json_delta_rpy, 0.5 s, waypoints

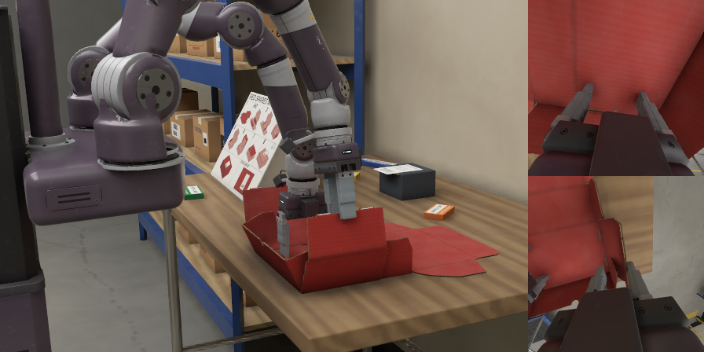R 429 -122 146, 0 -23 -97, -1 -97 23, 40. L 443 75 15, 0 0 -100, -100 2 0, 81. Base. Camera -133 -1180 494, 35 91 -23, 93 -37 -3

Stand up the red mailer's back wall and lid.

{"right": {"position": {"x": 29.8, "y": -26.4, "z": 19.1}, "rotation": {"roll": 12.9, "pitch": -0.6, "yaw": 19.1}, "grip": 0.62}, "left": {"position": {"x": -1.9, "y": 0.4, "z": -14.2}, "rotation": {"roll": 0.2, "pitch": 0.0, "yaw": 0.3}}, "base": {"forward": 0.0, "left": 0.1, "turn_left": 0.0}}
